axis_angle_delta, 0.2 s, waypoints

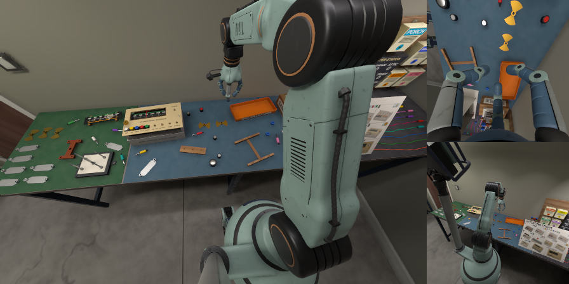R 548 85 247, -3 -2 -100, 96 -27 -2, 35, tips 0 -26 147, 22 13 147, -22 13 147. Base. Head -5 60. Camera 35 203 713, 50 -4 -87, -9 -100 0

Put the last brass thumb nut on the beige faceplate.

position: 0.0 0.1 0.0; rotation: -1.00 0.04 0.03 0.1; gripper: 3.6; thumb: 0.0 0.0 0.0; index: 0.0 0.0 0.0; middle: 0.0 0.0 0.0
base: 0.1 -0.3 0.0
head: -0.2 -0.2
